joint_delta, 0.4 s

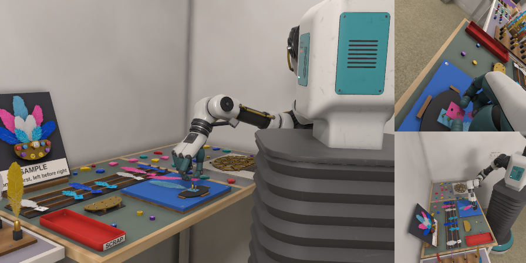R joints -16 40 134 58 -74 -27, 316 -228 50, -2 1 -100, 56 83 0, 9, tips 18 30 107, 18 62 108, 6 45 63, -10 43 56, -22 42 51. Torso joints 356. Base. Camera 280 866 391, 2 -98 -18, -100 -3 4

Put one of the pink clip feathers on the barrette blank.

R502467504457473480491t500506497i501493497m500500500r500500500l500500500 B500500500
